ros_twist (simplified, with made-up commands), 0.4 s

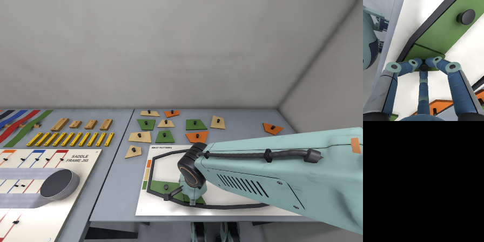R 201 172 36, 2 0 -100, 100 -1 2, 9, tips 0 -12 146, 11 6 146, -11 7 146. Base. Head 0 46. Camera 67 210 562, 70 0 -72, 0 -100 0

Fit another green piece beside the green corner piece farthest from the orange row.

twist: {linear: {x: -0.005, y: 0.003, z: -0.012}, angular: {x: 0.00, y: 0.00, z: 0.00}}
gripper: {position: 0.000}
thumb: {thumb_x: 0.000, thumb_y: -0.021, thumb_z: 0.011}
index: {index_x: 0.027, index_y: 0.016, index_z: 0.016}
middle: {middle_x: -0.028, middle_y: 0.017, middle_z: 0.017}
cmd_vel: {linear: {x: 0.000, y: 0.000}, angular: {z: 0.000}}
head: {pan: 0.00, tilt: 0.00}
